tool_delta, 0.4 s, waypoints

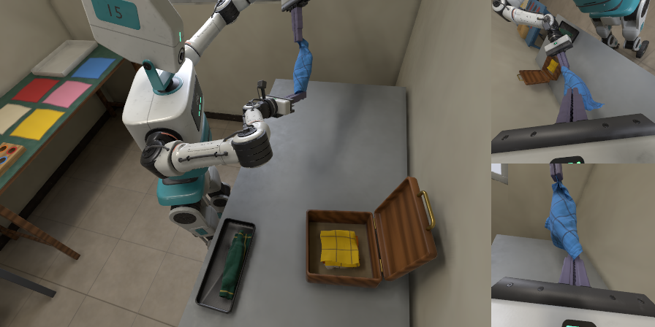R 112 739 907, 72 30 63, 69 -27 -67, 2. L 116 599 1073, -2 74 -68, -53 57 63, 2. Base. Camera 1052, -11 77 62, 99 15 0

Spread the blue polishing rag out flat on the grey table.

R509515478502489492498 L489509511500503488498
